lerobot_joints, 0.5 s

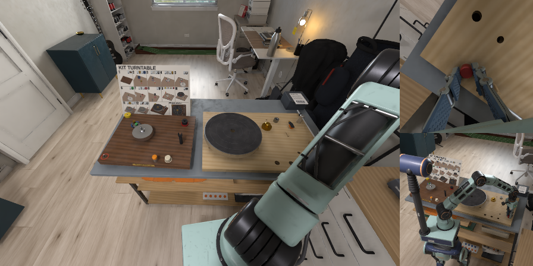R joints 56 46 -5 81 4 54 -18, 331 -501 48, 0 0 -100, 69 72 0, 25. Torso joints 356. Base. Camera -2 124 641, 66 -9 -74, -14 -99 0
{"j1.pos": 55.9, "j2.pos": 45.8, "j3.pos": -4.7, "j4.pos": 80.6, "j5.pos": 3.9, "j6.pos": 53.7, "j7.pos": -17.8, "grip.pos": 18, "t1.pos": 356.2, "forward.pos": 0.0, "left.pos": 0.0, "turn_left.pos": 0.0}

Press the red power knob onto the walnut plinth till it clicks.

{"j1.pos": 55.6, "j2.pos": 43.4, "j3.pos": -4.8, "j4.pos": 80.2, "j5.pos": 3.7, "j6.pos": 56.5, "j7.pos": -17.7, "grip.pos": 11, "t1.pos": 356.2, "forward.pos": 0.0, "left.pos": 0.0, "turn_left.pos": 0.0}
